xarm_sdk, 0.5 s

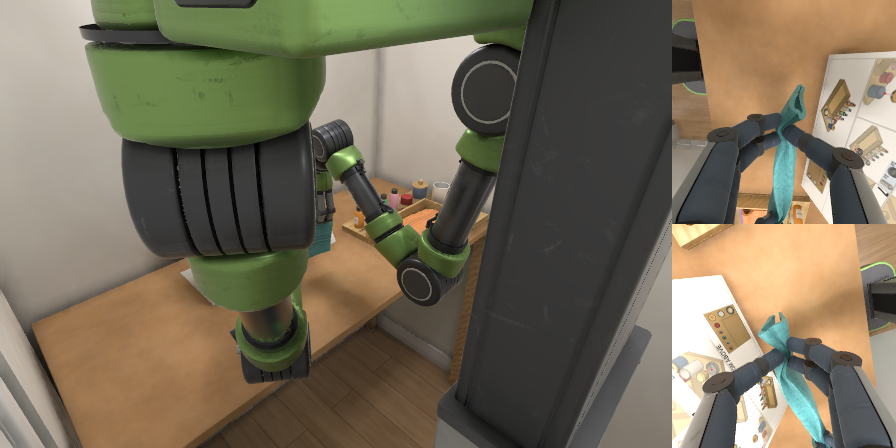R 508 -232 182, 1 0 -100, -96 29 -1, 1, tips 0 -8 141, 12 11 145, -12 10 145. L 510 -54 182, 1 0 -100, 100 -1 1, 0, tips 0 7 142, 12 -10 145, -12 -9 145. Base. Camera -173 357 677, 63 -60 -50, -69 -72 -2
right.set_servo_cartesian([508.4, -232.2, 182.1, -179.3, 0.0, -106.6])
right.set_gripper_position(8)
right.move_thumb(0.0, -8.3, 141.3)
right.move_index(11.5, 10.6, 145.2)
right.move_middle(-11.5, 9.5, 144.6)
left.set_servo_cartesian([509.7, -54.4, 181.7, 179.5, 0.1, 89.7])
left.set_gripper_position(0)
left.move_thumb(0.0, 7.4, 141.6)
left.move_index(11.5, -9.7, 145.2)
left.move_middle(-11.5, -9.2, 145.2)
base.move(0.0, 0.0, 0.0)

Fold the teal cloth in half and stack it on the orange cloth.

right.set_servo_cartesian([514.6, -247.5, 190.8, -180.1, -0.3, -108.4])
right.set_gripper_position(0)
right.move_thumb(0.0, 7.6, 133.0)
right.move_index(11.5, -4.8, 138.2)
right.move_middle(-11.5, -5.7, 137.5)
left.set_servo_cartesian([516.2, -70.0, 190.3, 180.0, 0.1, 89.7])
left.move_thumb(0.0, -8.8, 133.1)
left.move_index(11.5, 6.8, 137.1)
left.move_middle(-11.5, 7.4, 137.1)
